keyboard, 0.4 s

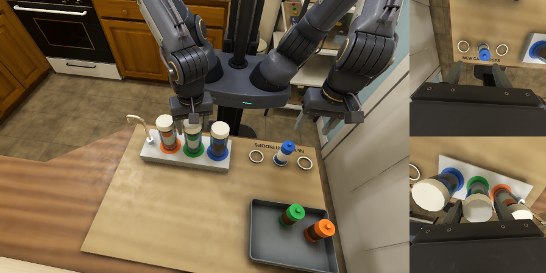R -34 500 391, 0 100 0, -98 0 -22, 67. L 298 444 348, 0 100 0, -99 0 16, 64. Base. Camera 660, 1 81 58, 100 -1 0

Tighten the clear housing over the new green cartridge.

R> x21
